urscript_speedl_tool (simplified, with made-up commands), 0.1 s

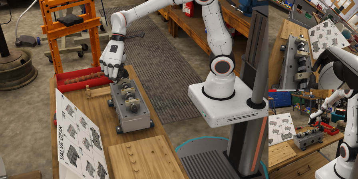R -121 805 1277, -2 100 1, -32 1 -95, 1, tips 24 50 155, 26 84 157, 9 61 105, -14 57 94, -30 55 84. Base. Camera 958, -3 56 83, 100 5 0

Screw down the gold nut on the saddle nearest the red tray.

speedl(in_tool([-0.005, 0.005, 0.004, -0.05, -0.04, -1.80]), a=5)
rq_move(252)
set_thumb([0.000, 0.000, 0.000])
set_index([0.000, 0.000, 0.000])
set_middle([0.000, 0.000, 0.000])
set_ring([0.000, 0.000, 0.000])
set_little([0.000, 0.000, 0.000])
set_base([0.000, 0.000, 0.00])
